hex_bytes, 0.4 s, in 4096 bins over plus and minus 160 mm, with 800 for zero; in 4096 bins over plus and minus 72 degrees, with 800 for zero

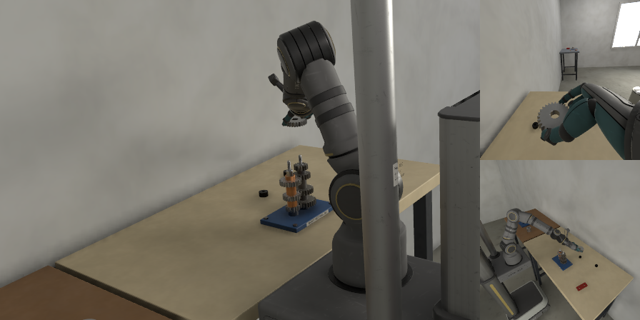R 99 418 1570, -43 66 62, 82 0 57, 37, tips 13 6 104, 13 72 105, 5 38 53. Base. Camera 624, -3 31 95, 99 11 0

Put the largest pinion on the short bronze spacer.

4FB48D59F6897E4953BBD800800800800800800800800800800800800
